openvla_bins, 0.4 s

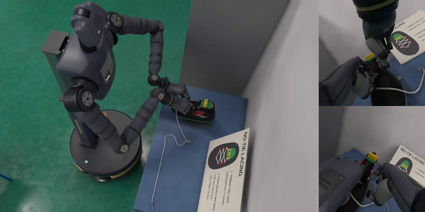R 139 11 1725, 23 38 90, 96 8 -28, 4, tips 17 33 107, 18 61 108, 7 43 74, -10 40 66, -21 39 60. L 150 -21 1767, 55 65 53, -76 12 63, 0, tips 17 -39 106, 19 -54 108, 7 -45 63, -10 -42 56, -22 -42 51. Base. Camera 1637, 4 -49 -87

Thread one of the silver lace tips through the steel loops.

128 126 132 128 128 128 10 128 128 128 128 128 128 128 128 128 128 128 128 128 128 128 128 128 128 128 128 128 0 128 128 128 128 128 128 128 128 128 128 128 128 128 128 128 128 128 128
